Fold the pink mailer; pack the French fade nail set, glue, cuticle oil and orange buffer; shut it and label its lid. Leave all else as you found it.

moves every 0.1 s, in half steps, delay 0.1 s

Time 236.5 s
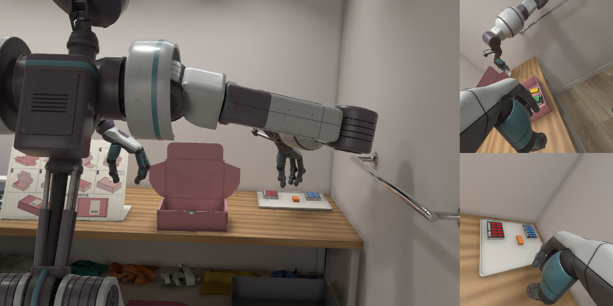C511 R559604669499600500573501569038t522529653i530586655m506587655e579539539 L419593615499600500400499492047t521476653i530408654m506408654e280544613

R521500574501538497500e457578591
R520504572499540498500e452568595
R520504572499540498500e451548597
R519508573499538498500e448536599
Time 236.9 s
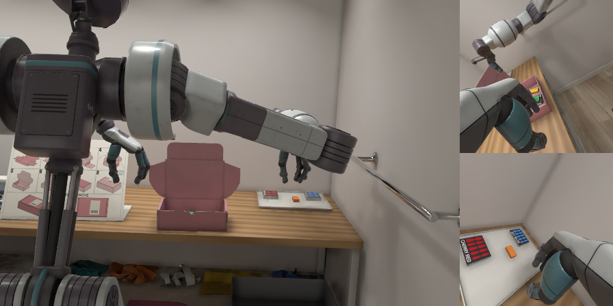C511 R564604685499600500589501545038t522529653i530586655m506587655e571555557 L419593615499600500400499492047t521476653i530408654m506408654e280544613

R520514575499538498500e444532600
R520522575499538498500e435530601
R520532575499538498500e429526602
R520534575501538497500e425516600
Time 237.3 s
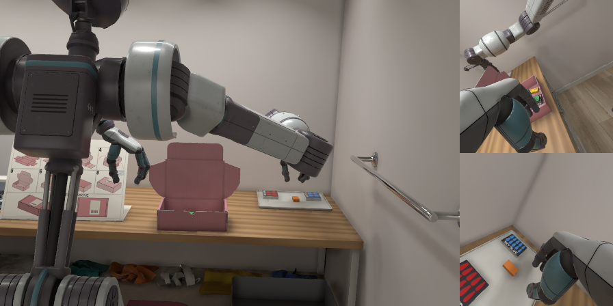C511 R569608700499600500598501518038t522529653i530586655m506587655e559561577 L419593615499600500400499492047t521476653i530408654m506408654e280544613

R515536563499534498500
R512528551499526498500
R505516527501514497500
R498508508
